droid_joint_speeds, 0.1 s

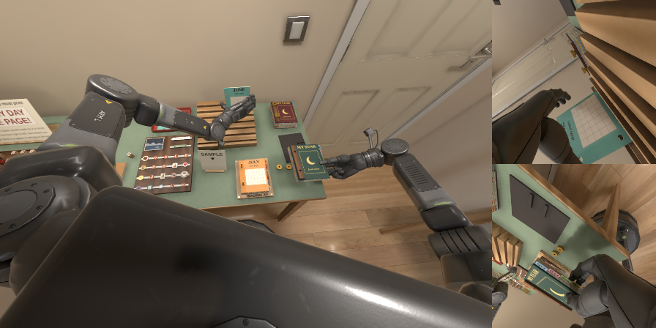R joints 39 41 -49 66 115 -89 77, 410 -166 129, -36 92 12, -5 12 -99, 12, tips 15 37 123, 24 64 125, 5 64 124, -10 43 56, -22 42 51. L joints 73 39 -124 85 -49 -54 58, 617 231 142, 92 38 -9, -38 92 0, 96, tips 15 23 117, 21 -117 117, 4 -118 119, -13 -118 115, -28 -113 96. Torso joints 396. Base. Head 17 62. Camera 54 18 669, 45 14 -88, 29 -96 0

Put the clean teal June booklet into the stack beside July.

[0.00, 0.00, 0.00, 0.01, 0.00, 0.00, 0.00, 1.00, 0.000, 0.000, 0.000, 0.000, 0.000, 0.000, 0.000, 0.000, 0.000, 0.000, 0.000, 0.000, 0.000, 0.000, 0.000, -0.07, -0.12, 0.05, -0.35, -0.10, 0.05, 0.10, 0.00, 0.000, 0.000, 0.000, 0.000, 0.000, 0.000, 0.000, 0.000, 0.000, 0.000, 0.000, 0.000, 0.000, 0.000, 0.000, 0.000, 0.000, 0.000, 0.00, 0.00, 0.00]
